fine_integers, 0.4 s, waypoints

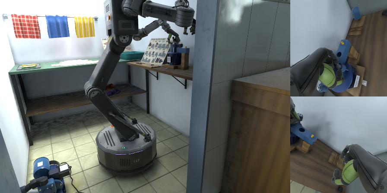R 473 -184 1035, 0 0 -100, 99 13 0, 23, tips 17 21 106, 17 73 107, 6 44 74, -10 40 66, -21 39 60. L 494 71 965, -1 1 -100, -82 58 1, 9, tips 17 -30 105, 18 -64 107, 7 -44 69, -9 -40 61, -21 -39 55. Base. Camera -329 -1296 1027, 35 88 -32, 93 -38 -3
47299,-18418,103522,20632,23633,5,2299,1676,2053,10615,1692,7319,10727,616,4385,7430,-962,3985,6589,-2097,3921,5989,49399,7099,96499,14463,-27882,-196,881,1737,-2981,10532,1800,-6373,10677,678,-4351,6936,-916,-3953,6137,-2091,-3945,5527,0,0,0

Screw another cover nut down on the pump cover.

47303,-18418,103573,20628,23628,11,2362,1680,2046,10616,1655,7397,10760,617,4386,7440,-970,3995,6563,-2064,3919,5988,49211,7067,96575,24670,-19528,-193,177,1738,-3380,10632,1806,-5841,10765,578,-4354,7458,-1004,-4032,6596,-2102,-3948,5984,4,-13,-1
